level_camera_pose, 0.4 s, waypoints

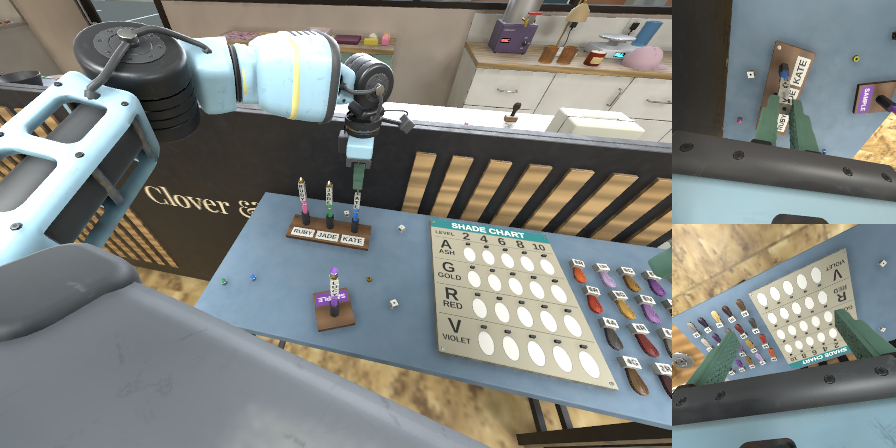R 383 206 115, 1 100 0, -92 0 38, 110. L 51 351 459, 0 100 0, -15 0 -99, 14. Base. Head 22 47. Camera 1386, 0 73 68, 100 0 0
R596552279501600500408500538110 L513588365500600500485500401014 B500500500 E500500

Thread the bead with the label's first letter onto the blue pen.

L513592365500600500485500401010
